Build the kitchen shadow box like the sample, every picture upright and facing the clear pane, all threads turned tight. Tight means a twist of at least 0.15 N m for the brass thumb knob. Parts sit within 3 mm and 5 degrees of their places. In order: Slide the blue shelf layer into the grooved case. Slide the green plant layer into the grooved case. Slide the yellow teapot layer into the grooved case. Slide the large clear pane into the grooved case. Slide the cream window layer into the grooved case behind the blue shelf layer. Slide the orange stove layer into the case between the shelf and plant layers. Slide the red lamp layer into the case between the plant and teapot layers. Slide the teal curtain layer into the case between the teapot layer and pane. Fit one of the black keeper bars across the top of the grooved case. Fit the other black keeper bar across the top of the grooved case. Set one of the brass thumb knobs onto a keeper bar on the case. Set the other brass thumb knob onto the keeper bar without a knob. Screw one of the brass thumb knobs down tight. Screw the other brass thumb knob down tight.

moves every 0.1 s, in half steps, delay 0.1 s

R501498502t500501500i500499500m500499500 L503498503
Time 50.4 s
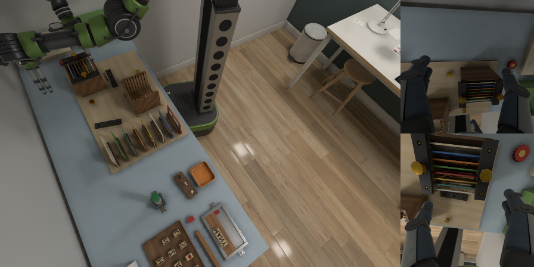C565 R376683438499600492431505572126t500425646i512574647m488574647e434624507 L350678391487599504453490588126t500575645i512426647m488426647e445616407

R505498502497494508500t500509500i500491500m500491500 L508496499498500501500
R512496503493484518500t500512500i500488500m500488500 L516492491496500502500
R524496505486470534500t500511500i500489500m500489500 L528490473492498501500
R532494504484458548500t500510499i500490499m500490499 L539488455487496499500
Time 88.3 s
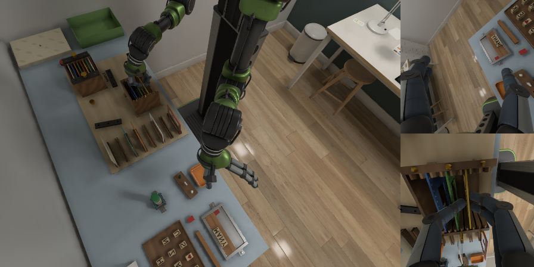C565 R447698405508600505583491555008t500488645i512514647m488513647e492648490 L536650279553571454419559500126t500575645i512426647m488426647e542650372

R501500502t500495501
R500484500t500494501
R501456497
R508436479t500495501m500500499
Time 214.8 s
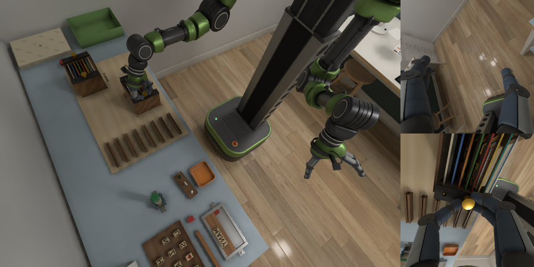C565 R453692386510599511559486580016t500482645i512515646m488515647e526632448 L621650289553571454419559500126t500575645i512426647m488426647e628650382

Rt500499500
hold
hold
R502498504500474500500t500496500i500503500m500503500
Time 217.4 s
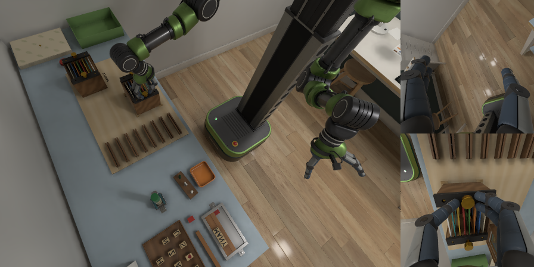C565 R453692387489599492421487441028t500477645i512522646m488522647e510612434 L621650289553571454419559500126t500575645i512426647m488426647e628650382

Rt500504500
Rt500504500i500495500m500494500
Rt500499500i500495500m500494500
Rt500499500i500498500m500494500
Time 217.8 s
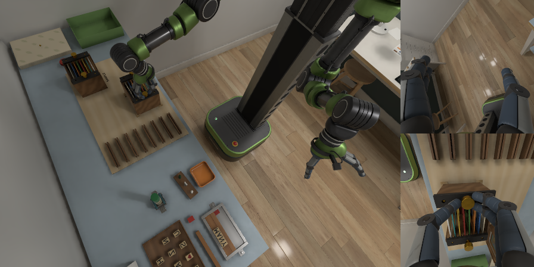C565 R453692387489599491421486441019t500480646i512517647m488517647e511613434 L621650289553571454419559500126t500575645i512426647m488426647e628650382

Rt500510497i500494498m500493497
Rt500521491i500487494m500487493
R503498503500506500500t500522490i500486494m500486493
R503498501500542500500t500518492i500487495m500487494
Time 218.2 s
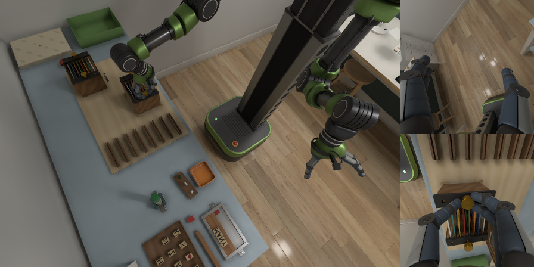C565 R453692387489599491421486441016t500482645i512515646m488514647e511613434 L621650289553571454419559500126t500575645i512426647m488426647e628650382

R502496499500582500500t500518492i500486494m500485494
R504496498500610500500
R502496499500620500500t500520491i500485493m500484493
R502496499500622500500t500521490i500484493m500482492
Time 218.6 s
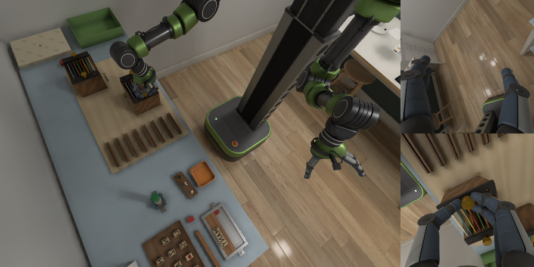C565 R453692386486599498402486484015t500483644i512515646m488514646e511614436 L621650289553571454419559500126t500575645i512426647m488426647e628650382

R502496499499624498500t500522490i500483493
R502496499497624499500
R500496500497624499500
R500496500498622501500
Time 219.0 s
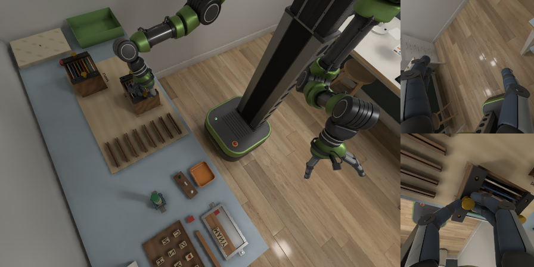C565 R453692386488599508418486555014t500483644i512515646m488514646e514621441 L621650289553571454419559500126t500575645i512426647m488426647e628650382

R498498501500620500500
R501498502500610500500
R501496502498600501500t500523490i500482493m500481492
R501496502498590501500t500524489i500481492m500480491
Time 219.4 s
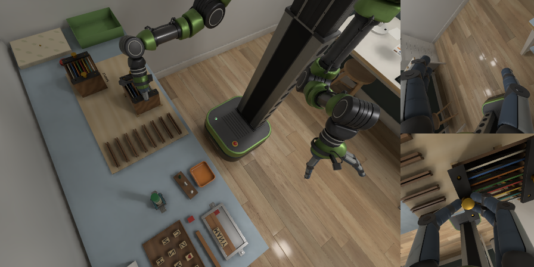C565 R453692386496599514473486595014t500483644i512514646m488514646e520628446 L621650289553571454419559500126t500575645i512426647m488426647e628650382

R499496503500588500500
R499496503500586500500
R499496503500586500500
R500498504498586501500
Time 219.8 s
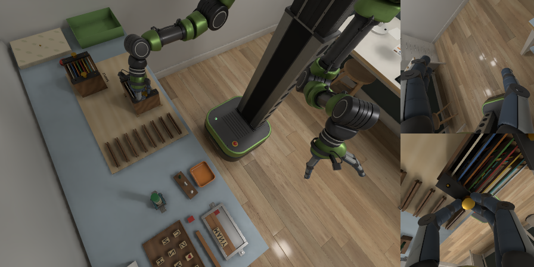C565 R453692386504599514525486596014t500483644i512514646m488514646e524631448 L621650289553571454419559500126t500575645i512426647m488426647e628650382

R502498504500582500500
R503498503500558500500i500485493m500477490
R504498500500532500500i500487494m500475489
hold
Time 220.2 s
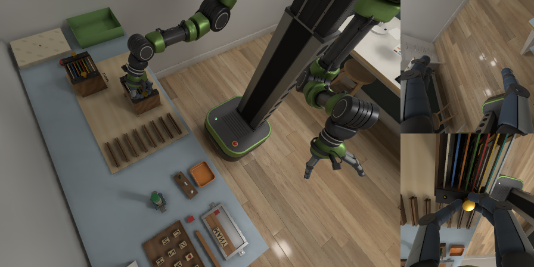C565 R452692386509599510562487577012t500484644i512510645m488517647e526633448 L621650289553571454419559500126t500575645i512426647m488426647e628650382

Ri500489495m500474488
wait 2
Rt500517492i500492496m500479491
Rt500506498i500497499m500493498
Rt500499500i500501500m500501500
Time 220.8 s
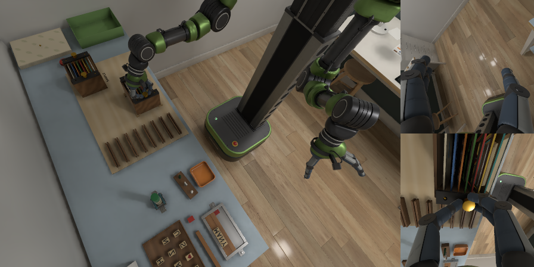C565 R452692386509599510565487575012t500484644i512509645m488518647e527633448 L621650289553571454419559500126t500575645i512426647m488426647e628650382

Rt500498500i500502500m500502500
Rt500498500i500502500
hold
R507496501t500496500i500504500m500503500
R507480501t500495500i500510500m500503499
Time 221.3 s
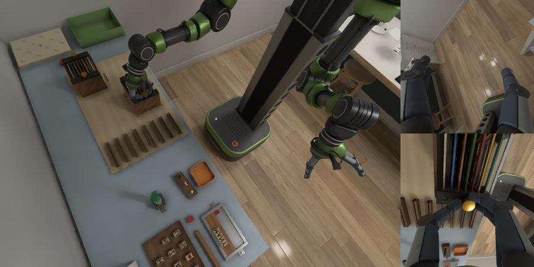C565 R452692386509599510565487575017t500481644i512511645m488520648e527633448 L621650289553571454419559500126t500575645i512426647m488426647e628650382

R507462501t500495501i500512501m500502499
R503454501t500499501i500511501
R502460504t500500501i500504501
R502476504i500499500
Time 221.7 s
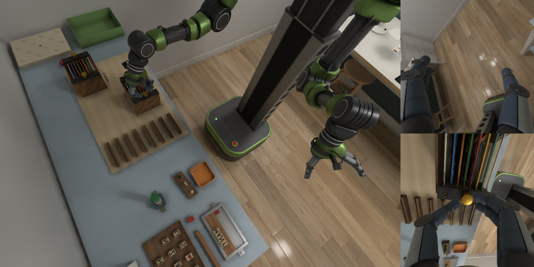C565 R453687386509599510565487575029t500477645i512523646m488522647e527633448 L621650289553571454419559500126t500575645i512426647m488426647e628650382

R502488504i500498500
hold
hold
L501498502
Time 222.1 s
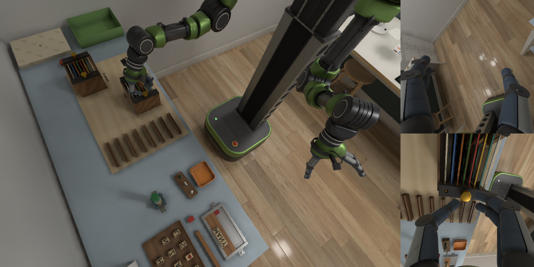C565 R453684386509599510565486575028t500477645i512522646m488522647e527633448 L621650289553571454419559500126t500575645i512426647m488426647e628650382

R501488502e497486497 L501488502e499490498
R501474502e497472497 L501472502e499474498
R501458502e497458497 L501460502e499460498
R502458504e499456498 L502458504e500458500
R502468504e499466498 L502470504e500468500
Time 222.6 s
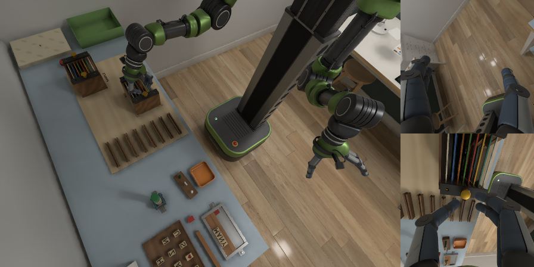C565 R453681386509599510565486575028t500477645i512522646m488522647e526629448 L621647289553571454419559500126t500575645i512426647m488426647e628646382

hold
L501494502
hold
hold
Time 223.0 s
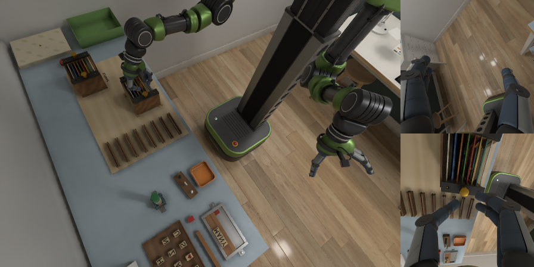C565 R453676386509599510565486575028t500477645i512522646m488522647e526625448 L621642289553571454419559500126t500575645i512426647m488426647e628642382

hold
hold
B502504500
B506512500
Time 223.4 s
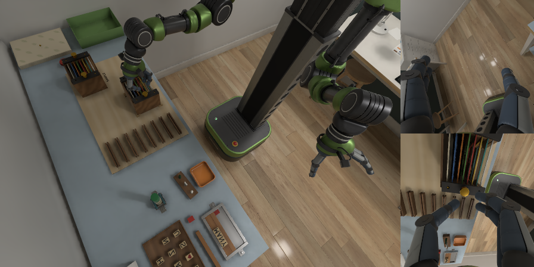C565 R453676386509599510565486575028t500477645i512522646m488522647e526625448 L621642289553571454419559500126t500575645i512426647m488426647e628642382

B511520500
R503500492 B511520500
B506512500
hold
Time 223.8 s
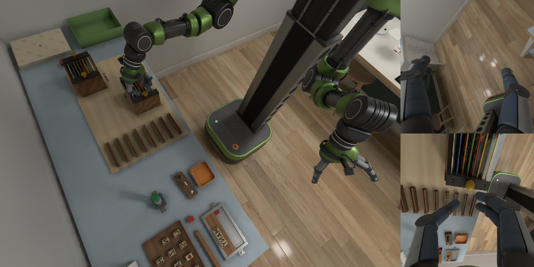C565 R453676379509599510565486575028t500477645i512522646m488523647e527625440 L622642282553571454419559500126t500575645i512426647m488426647e629642374

hold
hold
hold
hold
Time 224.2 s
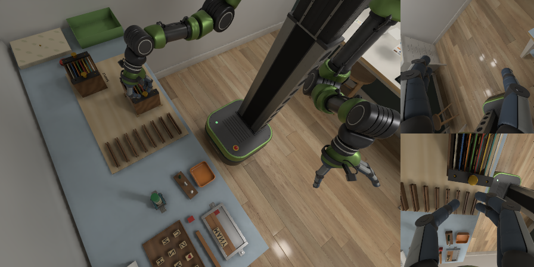C565 R454676378509599510565487575028t500477645i512522646m488523647e528626440 L622642282552571454419559500126t500575645i512426647m488426647e629642374

hold
hold
hold
hold
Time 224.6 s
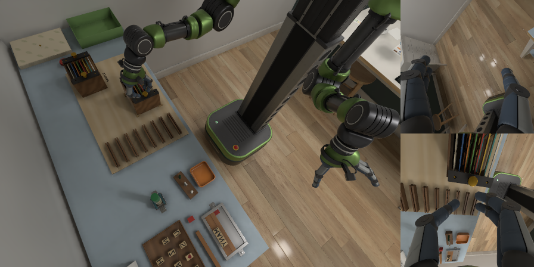C565 R453676377509599510565486575028t500477645i512522646m488523647e527625439 L622642280553571454419559500126t500575645i512426647m488426647e629642373

hold
hold
hold
R497500508513478505500
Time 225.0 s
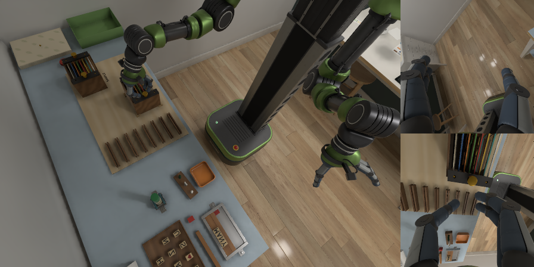C565 R454676378509599510565486575028t500477645i512522646m488523647e528625439 L622642281553571454419559500126t500575645i512426647m488426647e629642373

R494500516525456509500
R489500526539432514500
R488502533544420516500
R486504539546412515500
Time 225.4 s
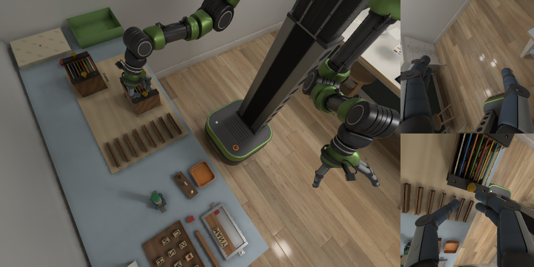C565 R452676380501597524548479585028t500477645i512522646m488523647e527624438 L622642281553571454419559500126t500575645i512426647m488426647e629642373

R484502539543408514500
R484504539542408512500m500499500
R487504540540408511500
R485506541536410508500
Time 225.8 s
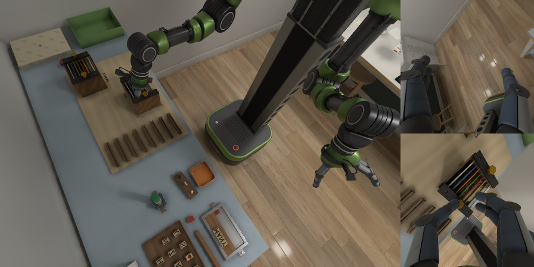C565 R449677387474587542502457590028t500477645i512522646m488522647e529625437 L622642281553571454419559500126t500575645i512426647m488426647e629642373

R486504543534412507500
R484506544532414504500
R484506544531414502500
R482506545530416498500
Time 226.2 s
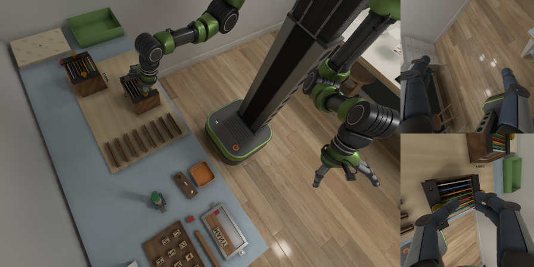C565 R446678394447576538460438568028t500477645i512522646m488522647e534629442 L622642281553571454419559500126t500575645i512426647m488426647e629642373

R482506545528418495500
R482506545525420493500
R482506545524422490500
R482508545522424486500
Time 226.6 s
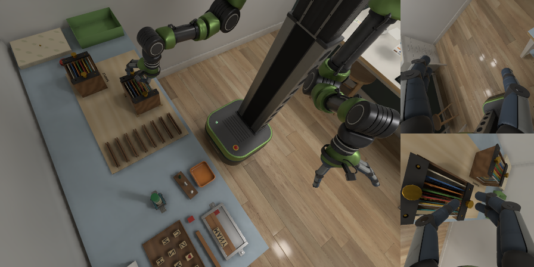C565 R442679402434572520434431529028t500477645i512522646m488522647e536632448 L622642281553571454419559500126t500575645i512426647m488426647e629642373

R479506544521426482500
R479508544518428477500
R479510542515428474500
R479510542512430467500
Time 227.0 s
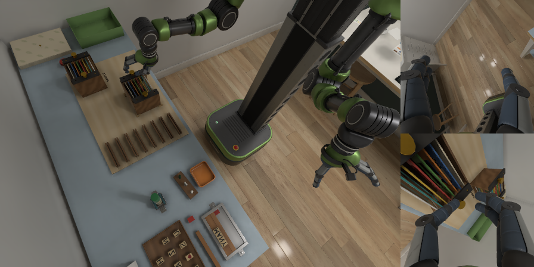C565 R439680408435576502424436492028t500477645i512522646m488522647e534633452 L622642281553571454419559500126t500575645i512426647m488426647e629642373

R480514539511434460500
R482516529512448456500
R488520518512466456500
R493522509514482457500
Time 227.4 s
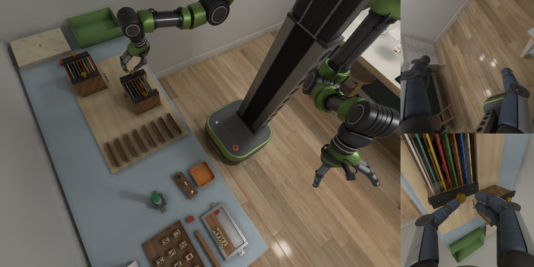C565 R435684415459590484424457452028t500477645i512522646m488522647e523627452 L622642281553571454419559500126t500575645i512426647m488426647e629642373

R497522503514494461500
R498518501513498469500
R501514502510500478500
R503510503
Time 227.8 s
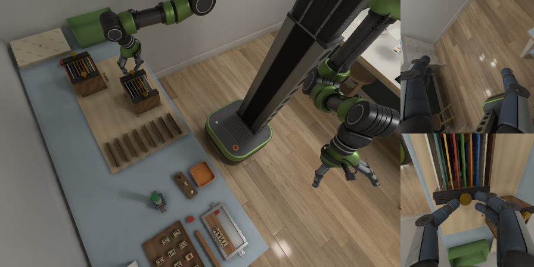C565 R434688416483598489420480443028t500477645i512522646m488522647e508613446 L622642281553571454419559500126t500575645i512426647m488426647e629642373

R505510502
hold
R503504501
R503502501500500500500
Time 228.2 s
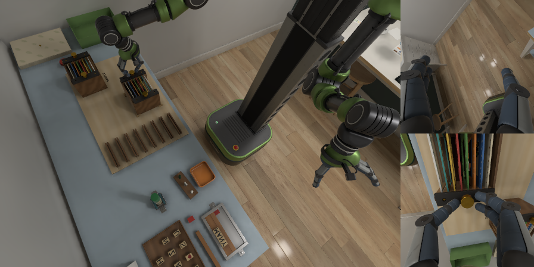C565 R434690416488599492419486443028t500477645i512522646m488522647e503607444 L622642281553571454419559500126t500575645i512426647m488426647e629642373

hold
hold
hold
hold
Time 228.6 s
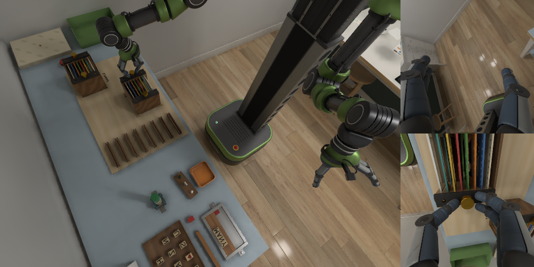C565 R434691416488599492419486443028t500477645i512522646m488522647e502607444 L622642281553571454419559500126t500575645i512426647m488426647e629642373

hold
hold
R503496501
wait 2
R505496502
Rt500504500i500496500m500495500
R505498502t500505500
Rt500505500i500495500m500495500
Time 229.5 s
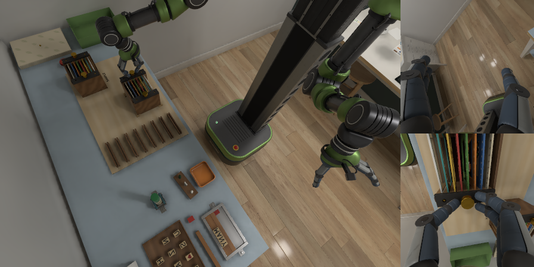C565 R435691416488599492419486443026t500478645i512522646m488521647e503607444 L622642281553571454419559500126t500575645i512426647m488426647e629642373

Rt500502500i500495500m500494500
Rt500499500i500495500m500495500
Ri500495500m500499500
Rt500504499i500499500m500498499
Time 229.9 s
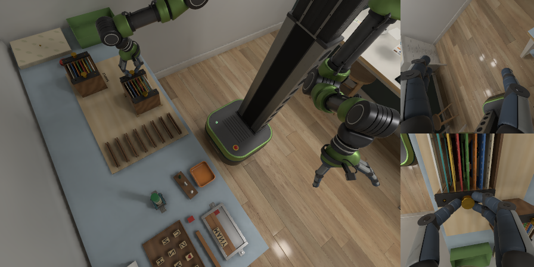C565 R435691416488599492419486443019t500480646i512516647m488516647e503607444 L622642281553571454419559500126t500575645i512426647m488426647e629642373

Rt500509497i500497498m500495498
Rt500512496i500495498m500493497
Rt500509497i500495498m500494498
R503498501500508500500
R504498500500544500500m500493498
R504496498500586500500
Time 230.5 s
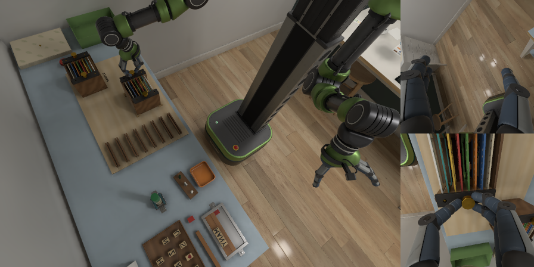C565 R435691416488599492419486444016t500482645i512516646m488515647e503607444 L622642281553571454419559500126t500575645i512426647m488426647e629642373

R504496498498616501500
R504498498497626499500
R504498498497630499500
R503498497499630498500
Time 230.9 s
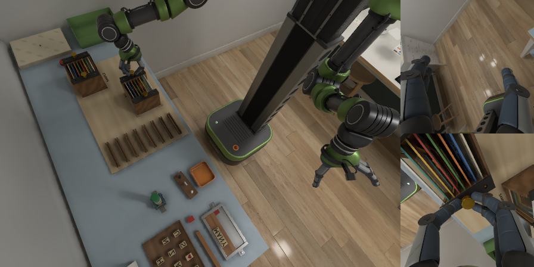C565 R435691415485599500401485499016t500482645i512516646m488515647e503609447 L622642281553571454419559500126t500575645i512426647m488426647e629642373

R501498497500630500500
R501498497500630500500
R500498500498630501500t500509497i500494498m500492497
R500498500498630501500i500493498
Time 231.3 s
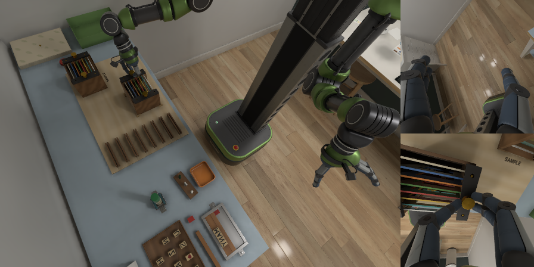C565 R435691415489599510423485563016t500482645i512516646m488515647e508615451 L622642281553571454419559500126t500575645i512426647m488426647e629642373

R500498500498630501500
R498498501498632501500t500510497m500491497
R499498503498630501500
R499498503498630501500i500493497
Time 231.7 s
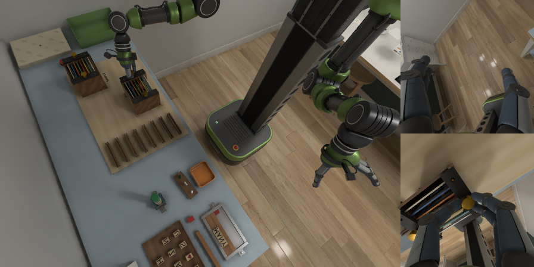C565 R434691415500599515501485599016t500482645i512516646m488515647e515623454 L622642281553571454419559500126t500575645i512426647m488426647e629642373

R500498504500630500500t500511496
R502498504500624500500t500508497i500495498m500493498
R501498502499586503500t500503499i500498499m500498499
R503498501499544503500t500499500i500501500m500501500
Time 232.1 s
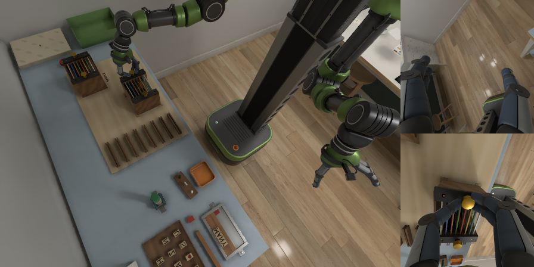C565 R434691415511599510571485569016t500482645i512515646m488515647e521626454 L622642281553571454419559500126t500575645i512426647m488426647e629642373

Rt500498500i500502500m500502500
R503498501t500498500i500502500m500502500
hold
R503498501500492500500t500496500i500504500m500504500
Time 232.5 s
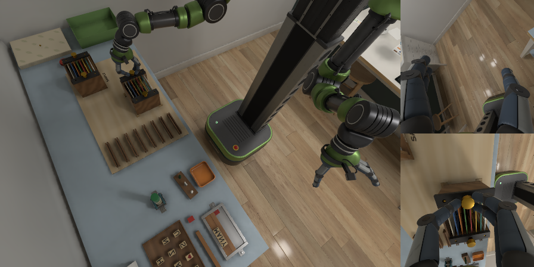C565 R434691415511599507583486554020t500480646i512517646m488517647e522627454 L622642281553571454419559500126t500575645i512426647m488426647e629642373

R503498501500450500500
R504496498502404499500t500498500m500504500
R504496498500370500500i500502500
R504496498500358500500
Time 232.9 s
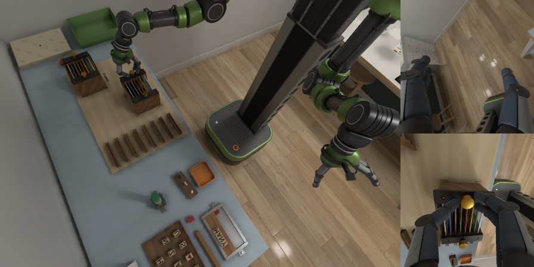C565 R434691415510599511567485573027t500476646i512521646m488520647e521627454 L622642281553571454419559500126t500575645i512426647m488426647e629642373

R504498498497356499500
R504496498497354499500
R504498500497354499500
R505498502497354499500
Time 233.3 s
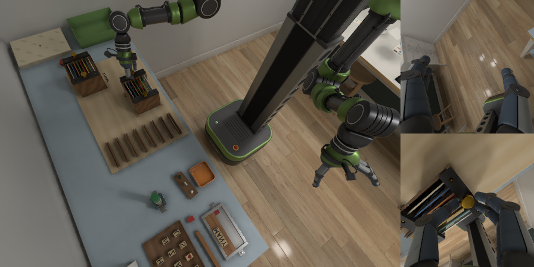C565 R435691415498599515487485598028t500477646i512522646m488522647e514622453 L622642281553571454419559500126t500575645i512426647m488426647e629642373

R506498504499354498500
R506496504499354498500
R506496504499356498500
R504496505499356498500
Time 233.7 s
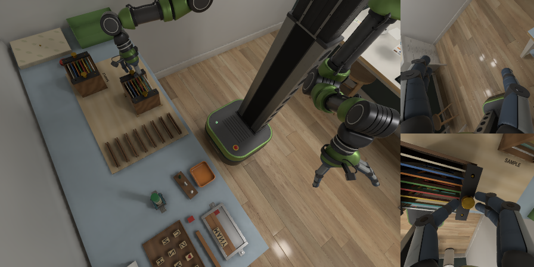C565 R435691415487599508416485551028t500477646i512522646m488522647e506614450 L622642281553571454419559500126t500575645i512426647m488426647e629642373

R504498505500356500500
R504498505500354500500
R502498506502354499500
R502496506502354499500
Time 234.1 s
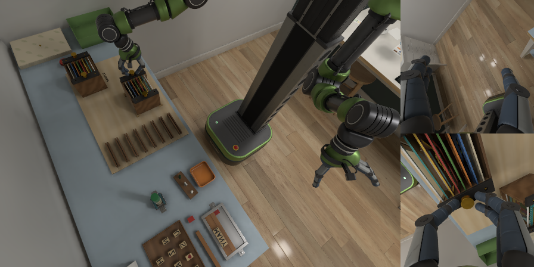C565 R435691416486599495407485468028t500477646i512522646m488522647e503608445 L622642281553571454419559500126t500575645i512426647m488426647e629642373

R502496504502354499500
R500498504502354499500
R499498503502354499500
R499498503501354502500
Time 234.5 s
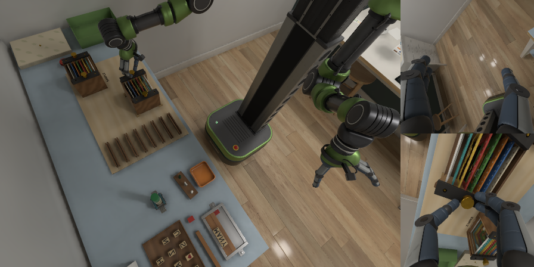C565 R434690416494599487456485411028t500477646i512522646m488522647e507612444 L622642281553571454419559500126t500575645i512426647m488426647e629642373

R499498503501354502500
R500498500501356502500
R500498500501356502500
R500498500501356502500
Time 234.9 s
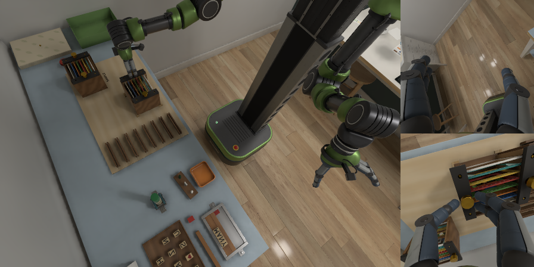C565 R434690416508599487551485415028t500477646i512522646m488522647e516620446 L622642281553571454419559500126t500575645i512426647m488426647e629642373

R500500500501354502500
R500502500501362502500
R500502500499404503500
R499498503499452503500
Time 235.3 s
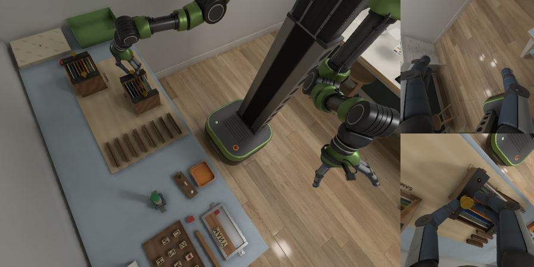C565 R434691415515599498598485485028t500477646i512522646m488522647e521626451 L622642281553571454419559500126t500575645i512426647m488426647e629642373

R501498502
hold
hold
R503498501500500500500
hold
